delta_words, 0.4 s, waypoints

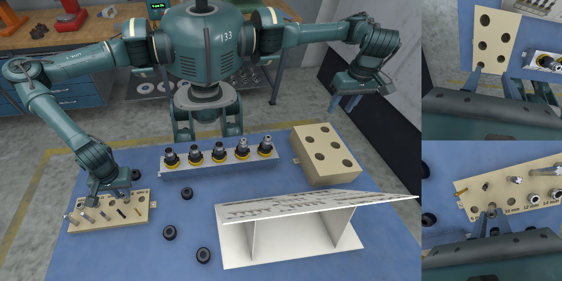R -304 620 299, 0 100 -1, -99 -1 -13, 23. L 398 453 502, 0 100 0, -100 0 -6, 46. Base. Camera 690, -2 77 64, 100 3 0

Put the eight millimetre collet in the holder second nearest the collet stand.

R right 108 up 98 away 61 tipaway 0 close 11 L away 1 B500500500
